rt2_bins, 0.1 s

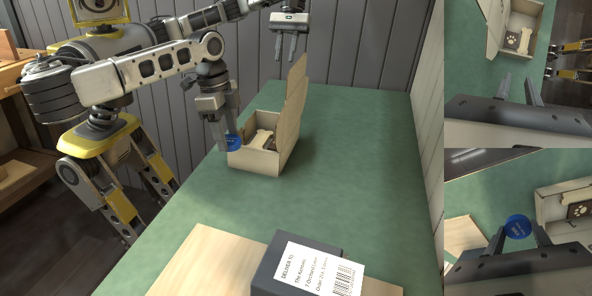R 479 -145 123, 21 0 -98, -1 100 -1, 53. L 502 218 211, 0 -42 -91, -100 0 0, 29. Base. Camera 751 -729 492, -38 77 -52, 91 42 -4

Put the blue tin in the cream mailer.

0 133 149 126 128 128 128 155 128 128 128 128 128 128 188 128 128 128
